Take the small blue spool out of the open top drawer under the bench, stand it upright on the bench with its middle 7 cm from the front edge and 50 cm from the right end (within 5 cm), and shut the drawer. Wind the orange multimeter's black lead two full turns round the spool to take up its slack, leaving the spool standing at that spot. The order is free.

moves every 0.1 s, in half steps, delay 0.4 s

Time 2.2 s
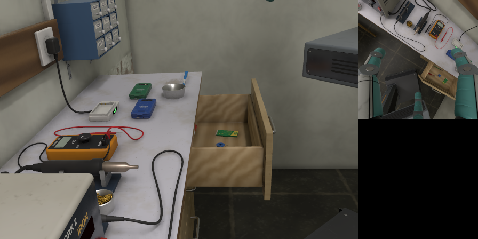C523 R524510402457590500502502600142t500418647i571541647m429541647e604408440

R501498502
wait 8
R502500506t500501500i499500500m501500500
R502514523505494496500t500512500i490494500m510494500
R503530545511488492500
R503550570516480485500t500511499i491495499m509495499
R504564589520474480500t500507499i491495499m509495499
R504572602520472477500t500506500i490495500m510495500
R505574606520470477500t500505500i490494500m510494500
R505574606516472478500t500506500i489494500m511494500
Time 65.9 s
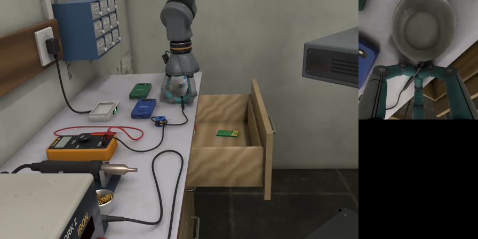C523 R499594493499600502600500503003t500485632i507504631m495504631e538463479

R478486497508456501500
R478488497507454502500
R478490494507454502500
R480492493505454504500
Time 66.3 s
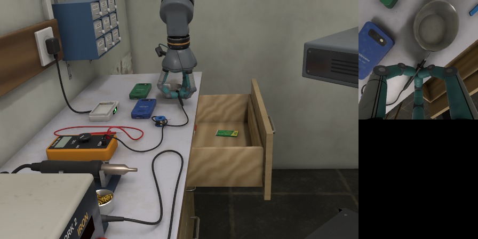C523 R496589490497599512597501522003t500485632i507504631m495504631e538459473

R478492491505454504500
R480494493504454502500
R480494493503452500500
R480498493502454499500
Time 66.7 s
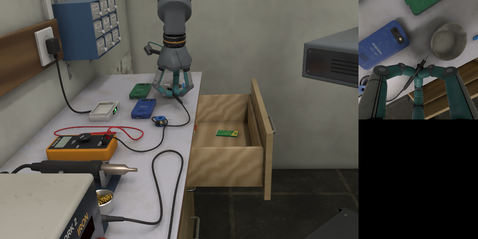C523 R492587490492599515588500548003t500485632i507504631m495504631e538459472

R480498490502454499500
R480498490500454500500
R482496489501454502500
R484496489501454502500
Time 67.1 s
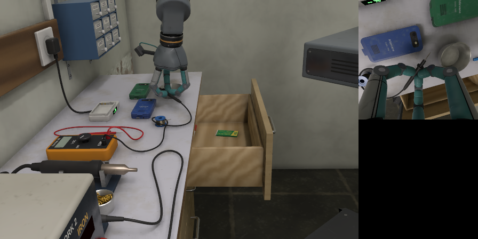C523 R488587488487598514571499571003t500485632i507504631m495504631e538459471

R486496488503454500500
R488498487502452499500
R489498486502452499500
R491498484502454499500
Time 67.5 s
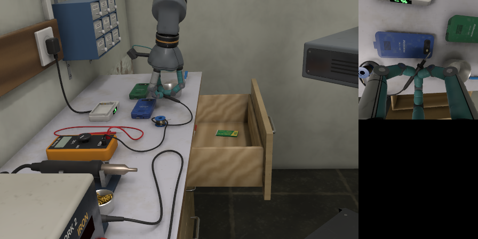C523 R484587486484598511548498587003t500485632i507504631m495504631e538460471

R494498485503454500500
R494498485503454500500
R495498484501454502500
R496496481501454502500
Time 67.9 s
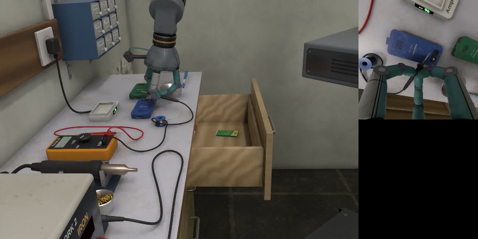C523 R482587484482598507522497598003t500485632i507504631m495504631e537460471

R496496478501454502500
R495496476502452503500
R494496472502452503500
R494496469502454506500
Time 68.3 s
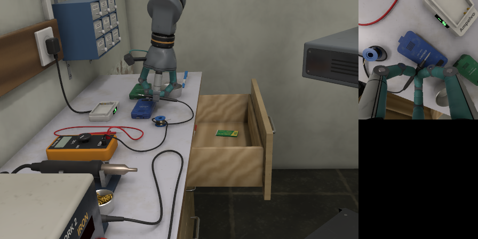C523 R480587481480598503494495600003t500485632i507504631m495504631e537460470

R493494468502454506500
R496494468500454507500
R497494470499452506500
R498496471499454506500
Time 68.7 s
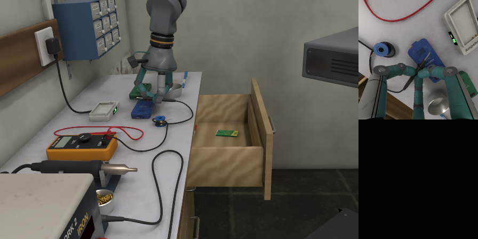C523 R479586476478598499466494594003t500485632i507504631m495504631e537460469

R498496471499454506500
R500496473499454506500
R501496474498452507500
R502496476498452507500
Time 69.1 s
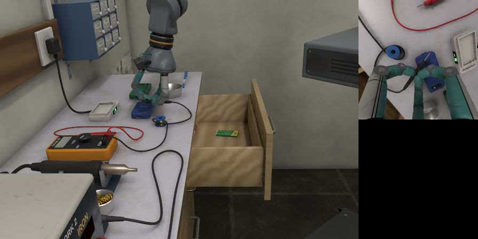C523 R478586470476597493442492581003t500485632i507504631m495504631e537460468

R505496476498454507500
R505494476498454507500
R506494478496454505500
R506496481496454505500
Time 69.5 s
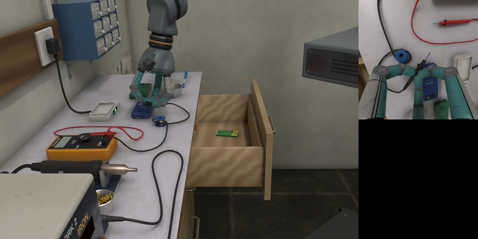C523 R478585466476596487425490565003t500485632i507504631m495504631e537460467

R505496484496454505500
R506496485495456504500
R506496491497468502500
hold
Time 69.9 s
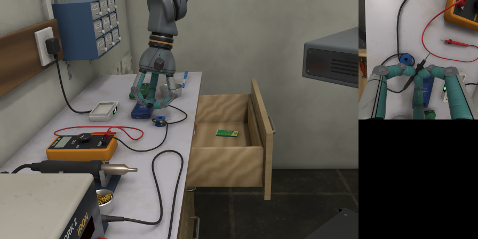C523 R478585461477595479410487542003t500485632i507504631m495504631e537460468

hold
hold
R504498495500494503500
R504498489499486506500
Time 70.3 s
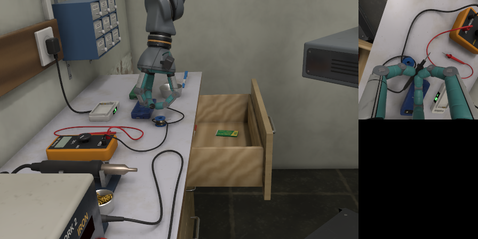C523 R479585458481594471402486516003t500485632i507504631m495504631e536462469

R506496481499474508500
R506496475498466511500
R508498471500460513500
R510498470498458514500
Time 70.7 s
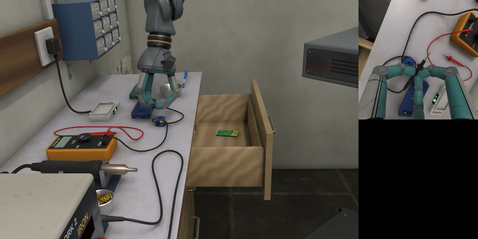C523 R479585458482594470402485515003t500485632i507504631m495504631e536462469

R510498473498458514500
R511498474498458514500
R510500477496458515500
R510500477495458514500
